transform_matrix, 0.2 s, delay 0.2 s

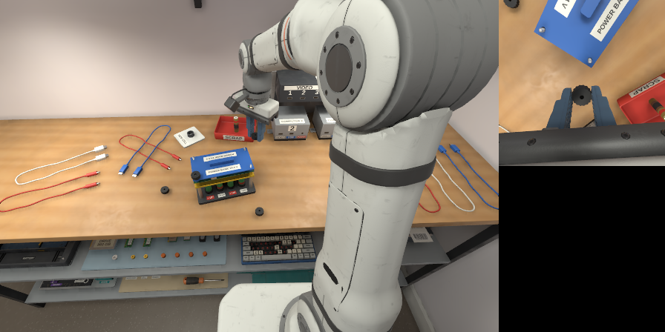R 520 124 146, 1 0 -100, 62 79 0, 24. Base. Camera 3 149 582, 67 -1 -74, -1 -100 0
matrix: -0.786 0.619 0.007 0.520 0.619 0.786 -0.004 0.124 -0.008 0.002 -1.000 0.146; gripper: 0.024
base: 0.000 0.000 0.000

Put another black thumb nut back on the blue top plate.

matrix: -1.000 -0.014 0.004 0.493 -0.014 1.000 -0.003 0.153 -0.004 -0.003 -1.000 0.145; gripper: 0.018
